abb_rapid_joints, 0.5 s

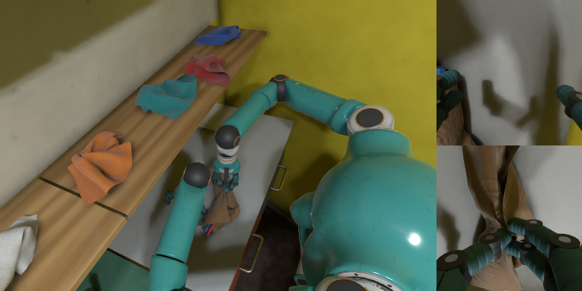R joints 89 52 -68 114 83 -87 -123, 428 -87 898, 5 6 -100, -91 -40 -7, 0, tips 0 -6 146, 12 6 148, -12 0 146. L joints 83 41 -58 108 -121 97 78, 511 64 918, 35 0 -94, 94 0 35, 98, tips 0 58 146, 12 -57 147, -12 -57 147. Torso joints 452. Base. Camera 173 393 1659, 34 -61 -71, -91 -42 -7
T_ROB_R: MoveAbsJ [88.6,51.9,-68.0,114.3,82.5,-86.5,-122.8], vmax, fine, tool0;
T_ROB_R: g_MoveTo 0.0;
T_ROB_R: Set_thumb [0.0,-5.8,146.0];
T_ROB_R: Set_index [11.5,6.4,148.4];
T_ROB_R: Set_middle [-11.5,0.0,145.7];
T_ROB_L: MoveAbsJ [83.4,41.5,-58.0,107.8,-120.9,96.5,77.5], vmax, fine, tool0;
T_ROB_L: g_MoveTo 98.4;
T_ROB_L: Set_thumb [0.0,58.4,145.7];
T_ROB_L: Set_index [11.5,-57.2,146.6];
T_ROB_L: Set_middle [-11.5,-57.1,146.6];
Set_torso [452.0];
Set_base [0.0,0.0,0.0];

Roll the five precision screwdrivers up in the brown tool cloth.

T_ROB_R: MoveAbsJ [88.2,52.9,-67.6,115.6,83.1,-86.4,-121.9], vmax, fine, tool0;
T_ROB_R: Set_thumb [0.0,2.6,142.0];
T_ROB_R: Set_index [11.5,-3.7,144.1];
T_ROB_R: Set_middle [-11.5,-3.2,143.8];
T_ROB_L: MoveAbsJ [83.4,41.4,-58.0,107.8,-120.9,96.6,77.6], vmax, fine, tool0;
T_ROB_L: g_MoveTo 99.0;
T_ROB_L: Set_thumb [0.0,58.0,145.5];
T_ROB_L: Set_index [11.5,-57.1,146.5];
T_ROB_L: Set_middle [-11.5,-57.5,146.5];
Set_base [0.2,0.0,0.0];
